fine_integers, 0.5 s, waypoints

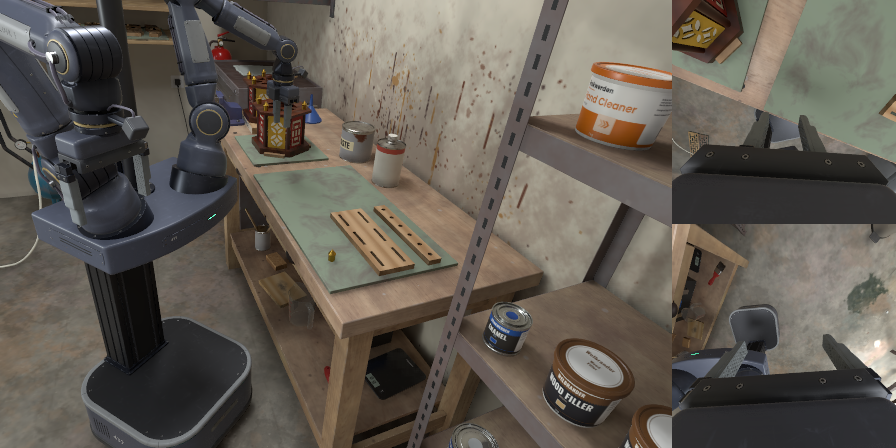R 329 -331 1187, 0 0 -100, 0 -100 0, 110. L 143 446 1089, 0 0 -100, 94 -33 0, 42. Base. Camera 897 -729 1546, -35 79 -51, 89 45 10
32932,-33070,118747,31415,-21,-13,11000,14316,44606,108913,-25568,-18205,-2,4228,0,0,0

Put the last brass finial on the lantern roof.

32966,-33069,118706,31420,-21,-8,11000,29478,31046,105898,-29316,-11404,54,4228,1,3,-3
